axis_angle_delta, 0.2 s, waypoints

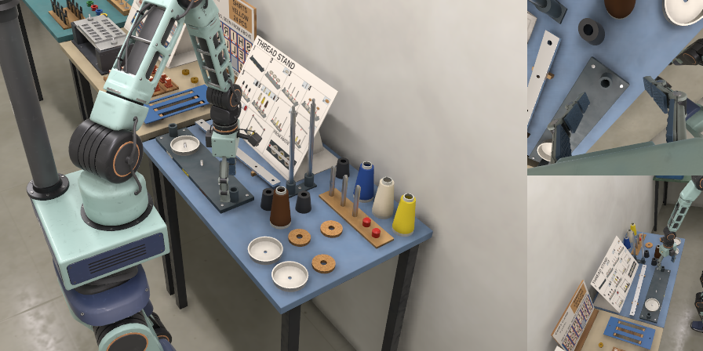R 375 187 84, 0 0 -100, -57 -82 0, 106. Base. Camera -187 -1024 1151, 38 69 -62, 87 -49 0

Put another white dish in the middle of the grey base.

position: 0.0 -5.3 -0.5; rotation: -0.01 0.03 1.00 3.5
base: 0.0 0.1 0.0
